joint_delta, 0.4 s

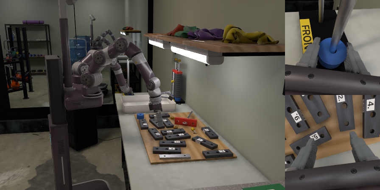R joints 48 34 15 97 12 24 145, 375 -513 142, 18 -8 -98, -41 -91 0, 70. L joints 22 56 41 60 45 -42 161, 566 502 43, 50 71 -50, 81 -58 -1, 51. Torso joints 784. Base. Camera -260 -1709 662, 39 88 -26, 92 -40 0

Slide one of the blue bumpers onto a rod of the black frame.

R500500500500500500500500 L499498500502502500499518 B500500500
